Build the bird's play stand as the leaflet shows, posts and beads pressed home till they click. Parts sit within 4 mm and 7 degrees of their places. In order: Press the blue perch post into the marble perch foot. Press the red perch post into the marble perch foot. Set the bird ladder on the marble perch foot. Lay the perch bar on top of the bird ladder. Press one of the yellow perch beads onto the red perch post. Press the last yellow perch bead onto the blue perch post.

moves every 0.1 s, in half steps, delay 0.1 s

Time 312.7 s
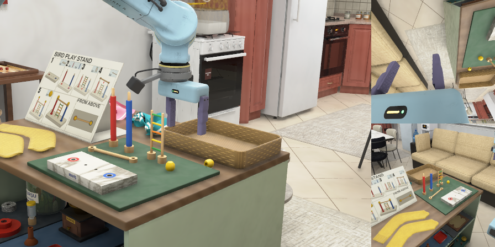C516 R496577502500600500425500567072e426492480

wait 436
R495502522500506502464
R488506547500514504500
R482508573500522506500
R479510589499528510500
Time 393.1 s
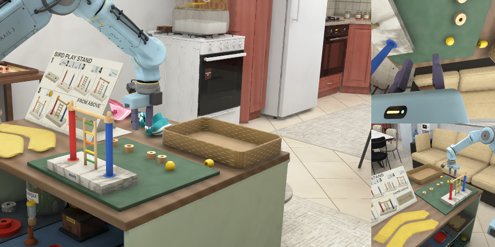C516 R479607597500600500566500575042e427515548

R567578521500496500500
R557568519
R541550512
R526528507
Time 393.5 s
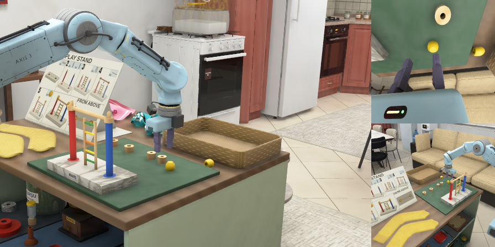C516 R493624601500600500564500577042e438537554

hold
R502502502
hold
hold
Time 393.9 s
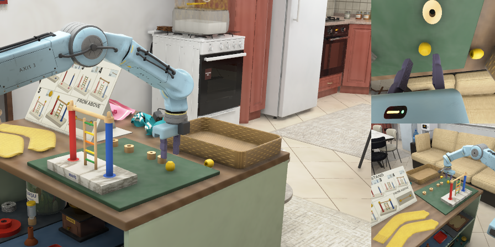C516 R496628602500600500564500577042e440543554

R498520500
R498540498
R498548498
R498540498
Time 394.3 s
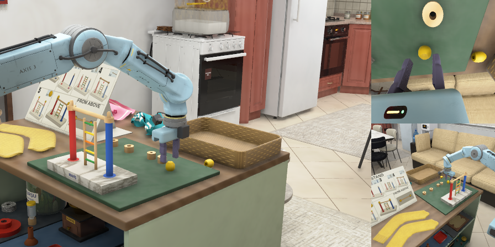C516 R496632602500600500564500577042e440546555

R496524498
R496512496
hold
hold
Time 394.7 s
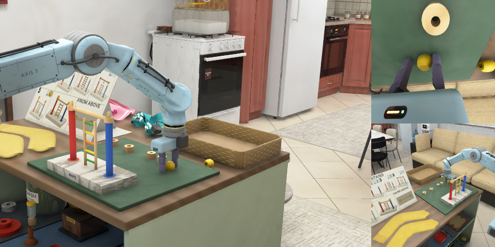C516 R496638602500600500564500577042e441548555

hold
R500500500500500500460
R500500500500500500460
R500500500500500500460
hold
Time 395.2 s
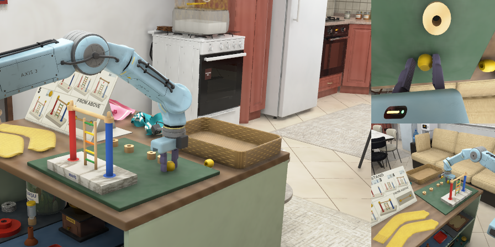C516 R496638602500600500564499577030e441548555

hold
hold
R500490500e503492490
R498470500
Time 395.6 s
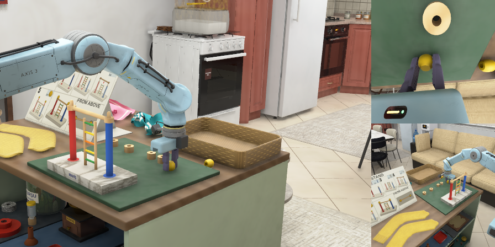C516 R496638602500600500564499577026e441548555

R486448497
R466432494
R448424491
R436422491
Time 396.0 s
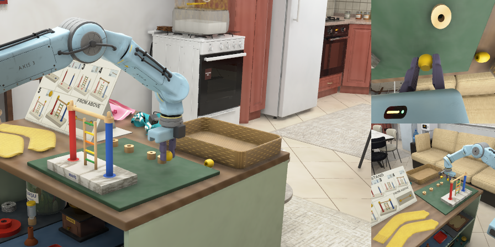C516 R492628601501600501564499577026e438538553

R430424488
R430424488
R429424488
R430426488
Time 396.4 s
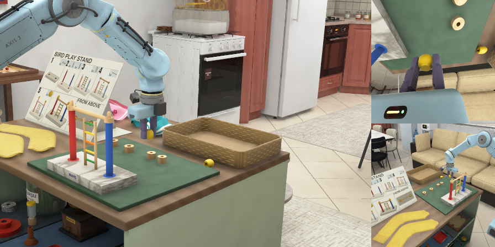C516 R478611599501600501564499577026e428517549

R429424488
R426424490
R424430492
R420436498
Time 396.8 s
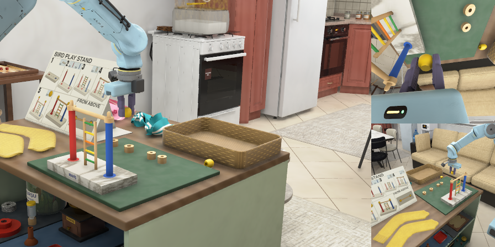C516 R462595596501600501564499577026e415501544

R412446504
R403458509e445458479
R403472515
R409484519
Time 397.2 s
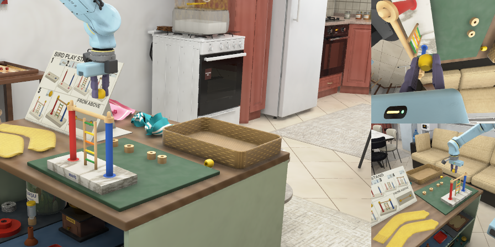C516 R443583596501600501564499577026e402490539

R421494520
R441498515
R468500508
R488500503
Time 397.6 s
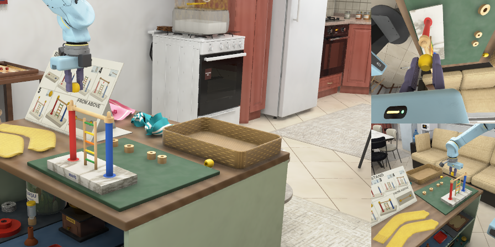C516 R426581600501600500564499576026e394487539

hold
R500500500
hold
R500510500
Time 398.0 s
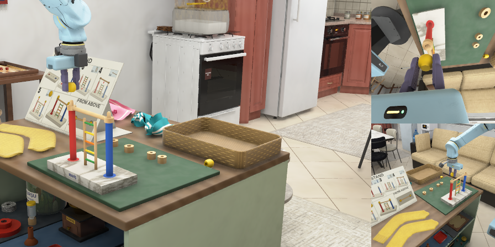C516 R425581601500600500564500577026e393486539

R500524500
R500530502500500498500
R500522502
R500514500
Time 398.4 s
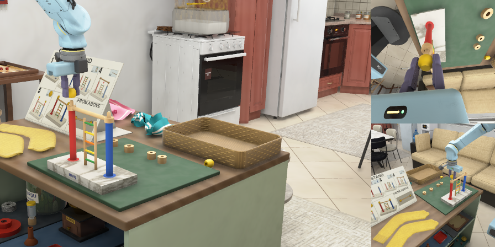C516 R425586601501600500564499577026e394488541

R500514498
R500516500
R500520500
R500522500
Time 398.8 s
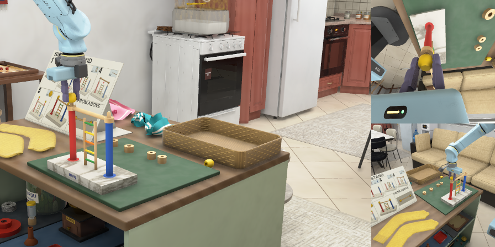C516 R425589601501600500564499576026e394489542

R500522500
R500518500
hold
R500516500
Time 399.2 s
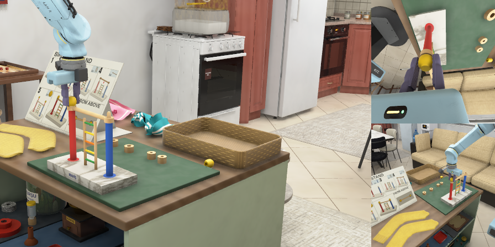C516 R425591601501600500564499577026e395490544

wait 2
R500506500
R500496500
hold
R500494500
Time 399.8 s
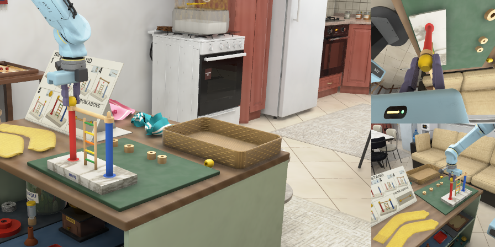C516 R425591601501600500564499577026e395490544

hold
hold
R500494500500500500516
hold
hold
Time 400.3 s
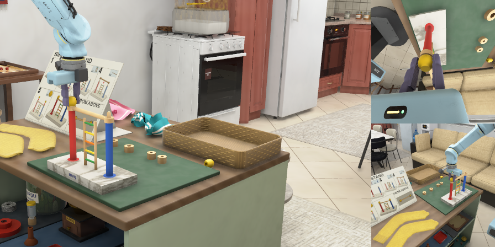C516 R425591601501600500564499577029e395490543

hold
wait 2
R500502500
R502502502
R502490502
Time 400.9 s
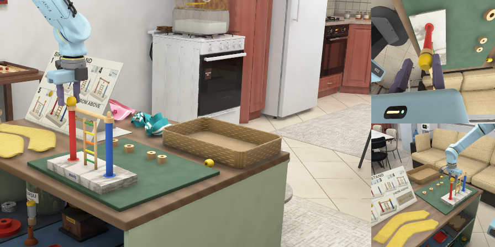C516 R425591601501600500564499577042e395489543

R504468504
R520458499504508500500
R549466486508520500500
R577480476510532501500
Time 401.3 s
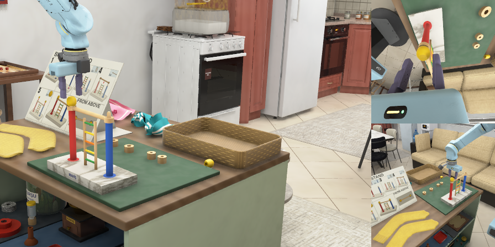C516 R428584601501600502567498574042e394488541

R594492473512540501500
R599504475514544501500
R605512477516546499500
R601520485516544499500e552524495
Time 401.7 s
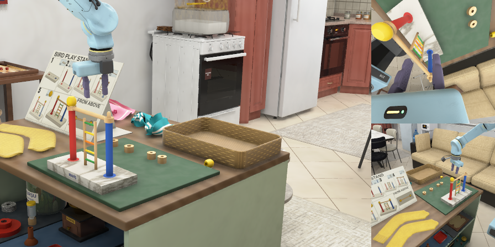C516 R448583595503599511587492549042e401489537

R598530495516544501500
R598540503516546501500
R593548513516546499500
R587556520516544499500
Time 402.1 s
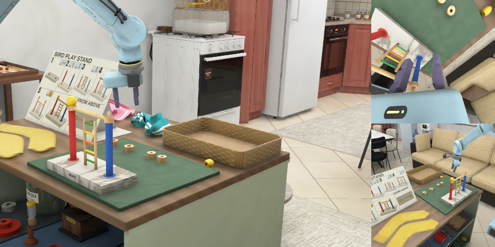C516 R470590595508597521598489516042e413495538

R587562522514544499500
R585562526514544501500
R581562528516544499500
R583562526516544499500
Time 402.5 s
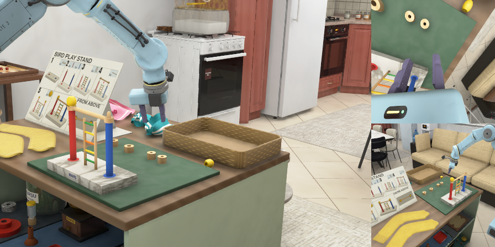C516 R489603600516595527598489482042e424509545

R585564526516546499500
R583562526516544499500
R581562526516544499500
R581560526514542499500
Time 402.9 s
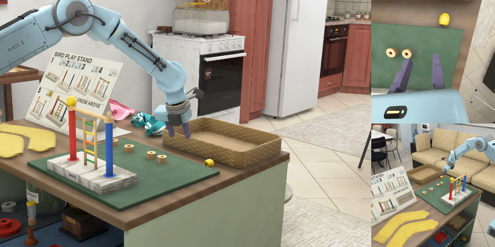C516 R505615604525592531588492453042e433526552

R577558526514538499500
R563548521512532499500
R547536514508524498500
R525520511506514498500
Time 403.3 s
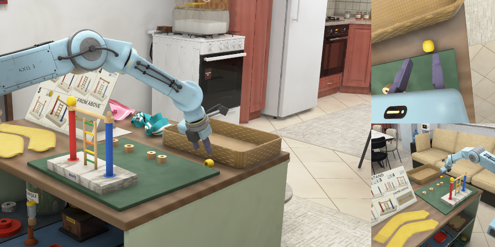C516 R523628609534589531568499427042e439548557

R510510507
hold
hold
hold
hold
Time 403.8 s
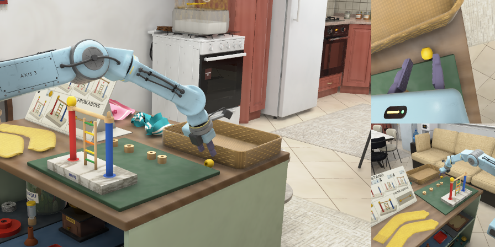C516 R525630610536588531565500424042e440554557

R504520504
R508540508
R508548508498500500500
R506540508
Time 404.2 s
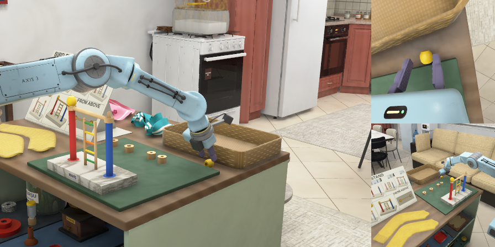C516 R526634611536588531565500424042e441560558

R504528506
R500514504
hold
hold
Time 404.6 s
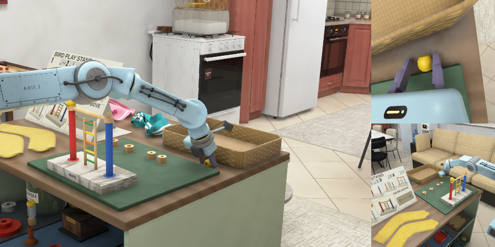C516 R526640612536588531565499424042e442567558

hold
R500500500500498500460
R500500500500498500460
R500500500500500500460
hold
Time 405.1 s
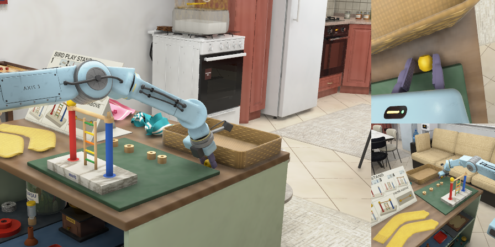C516 R526640613536588531566499425031e442567558

hold
hold
R500496500
R498478498
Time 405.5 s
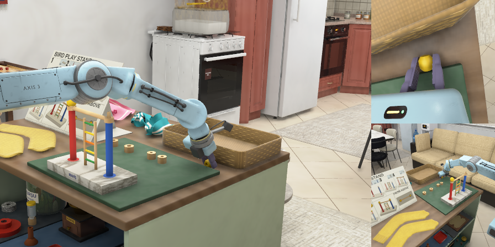C516 R526640613536588531566499425025e442567558

R494458496500496500500
R483442487504482500500
R471436478508466500500e515390451
R463434474512454501500
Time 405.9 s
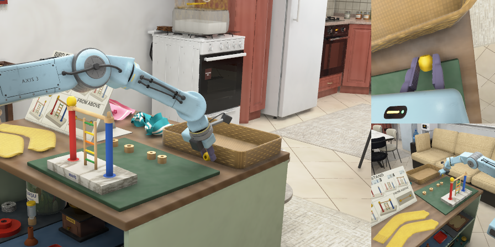C516 R525632611535588534570500429025e441556557

R457440476512450501500
R455444476514450501500
R455442474516448499500
R455442470518448501500
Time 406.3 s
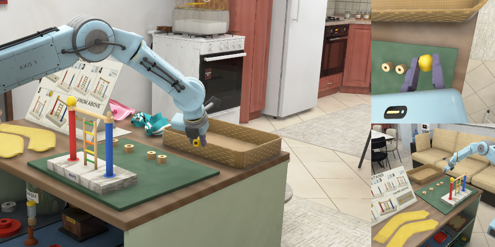C516 R516619606520584551590504458025e447536540

R451446471520450501500
R449448471524450503500
R447448469526452505500
R446448467530456506500
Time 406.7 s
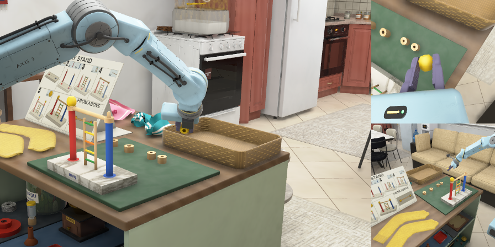C516 R505607600498575567600507495025e452529521

R442448467534458508500
R442452467535460512500
R440456467539462514500e522526421
R438458467541466516500e522536423
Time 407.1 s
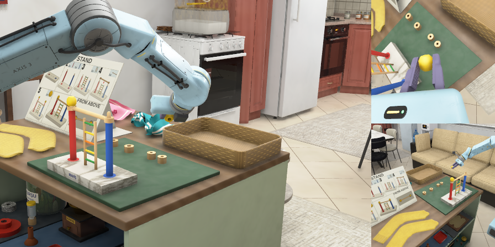C516 R493596593472557577596509528025e455528504

R438462465543468518500
R438464467543472520500
R440466467543476522500
R440468467545478524500
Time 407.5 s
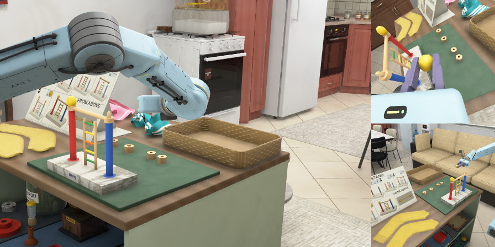C516 R479588586449528581585508551025e459536489

R442472465545480526500
R446476467543484528500
R446478467543486530500e512586453
R448480467543488530500
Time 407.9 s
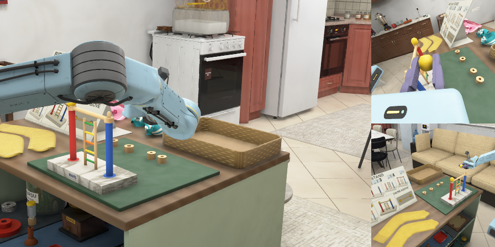C516 R466581579436491576576504565025e462548478

R453484470539490528500
R465490478529492524500
R475494485521494517500
R486496493
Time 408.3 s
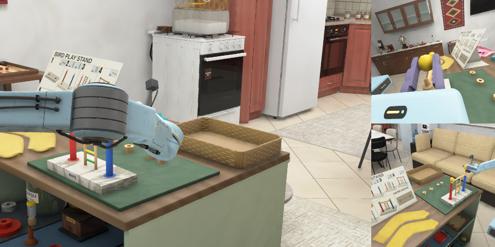C516 R456578573436459564571500571025e464565471

R496498498504498502500
hold
hold
R498518500
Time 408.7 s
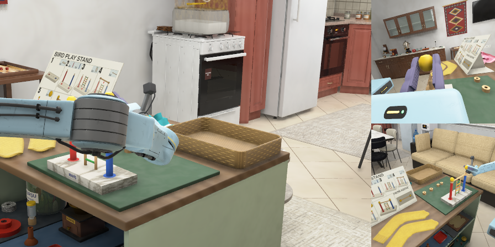C516 R455577572436453561569499572025e464568470

R498534498502500502500
R500530498
R500518500
R500512502
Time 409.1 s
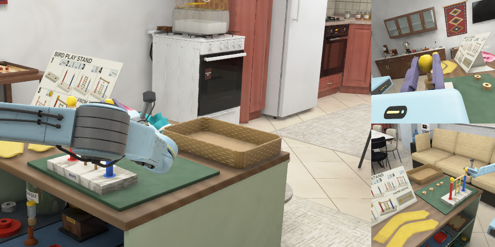C516 R455582572437452561569499572025e464573471

R500514500
R500518500
R500522500
R500524500
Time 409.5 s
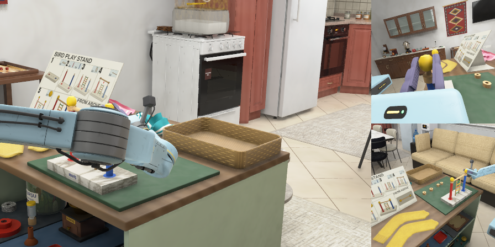C516 R454585572437452561569499572025e464575471

R500522500
R500520500
hold
R502518500
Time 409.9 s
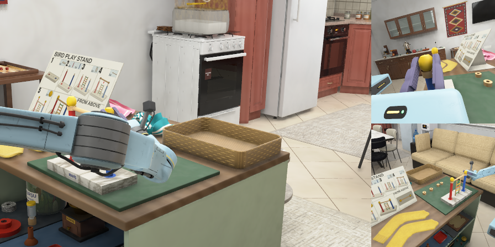C516 R454588572437451560569500572025e464577472

hold
R502516500
R502508500
R502500500
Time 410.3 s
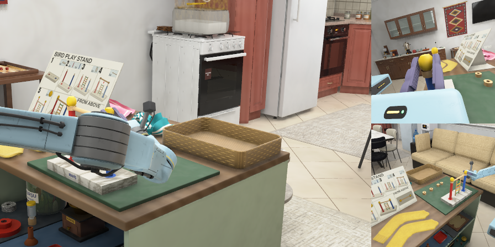C516 R454588572437451560569500572025e464577472

R502498500
hold
hold
R500496500
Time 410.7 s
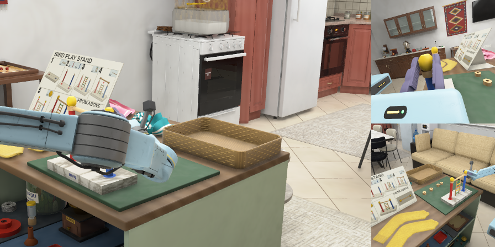C516 R454588572437452561569499572025e464577472

hold
R502494500
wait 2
R500494500500500500519
hold
R500498500
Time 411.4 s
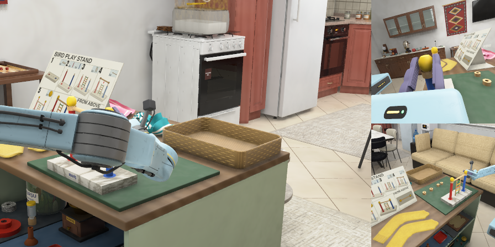C516 R455587572436452561569499572031e464576472

hold
hold
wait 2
R502500502
R510498495e498508494
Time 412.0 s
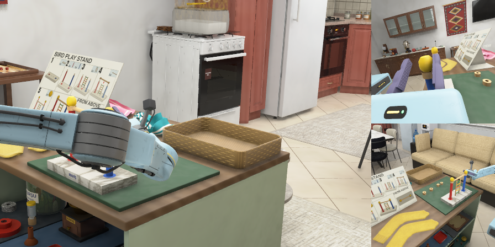C516 R455587572436452561569499572044e464576472

R527494483
R544486466
R555474451
R563462439
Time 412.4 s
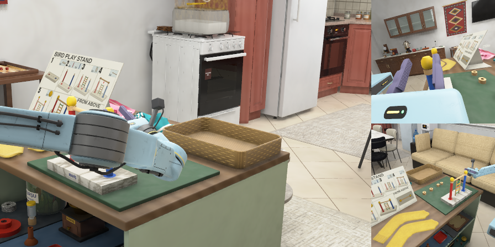C516 R462585567436452561569499572044e464576469

R565458439
R553464451
R538472464
R523482477
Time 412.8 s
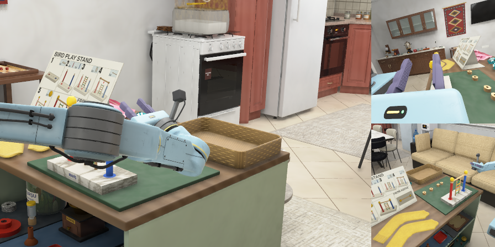C516 R474577555436453561569499572044e462571464

R508494490
hold
hold
hold
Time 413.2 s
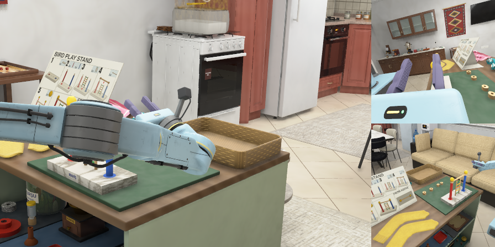C516 R476575553436452561569499572044e462570462

hold
hold
hold
hold
